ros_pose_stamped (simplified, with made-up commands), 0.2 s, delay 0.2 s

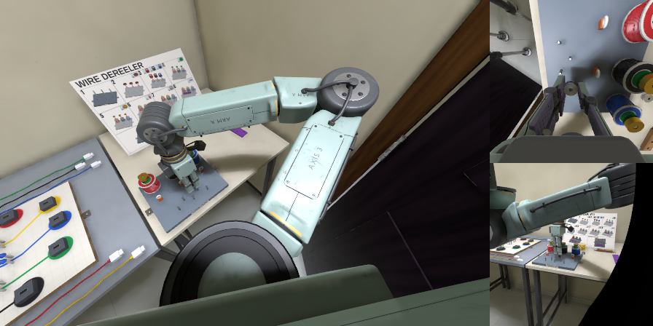R 526 118 859, 0 -1 -100, 84 55 0, 21. Base. Head -10 54. Camera 228 -12 1337, 58 -10 -81, -17 -99 0
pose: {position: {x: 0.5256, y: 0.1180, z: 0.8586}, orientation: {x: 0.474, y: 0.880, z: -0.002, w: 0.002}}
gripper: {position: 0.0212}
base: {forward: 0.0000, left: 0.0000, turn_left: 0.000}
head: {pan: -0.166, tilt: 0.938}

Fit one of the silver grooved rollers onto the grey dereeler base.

pose: {position: {x: 0.4989, y: 0.1541, z: 0.8429}, orientation: {x: 0.474, y: 0.880, z: -0.001, w: 0.000}}
gripper: {position: 0.0131}
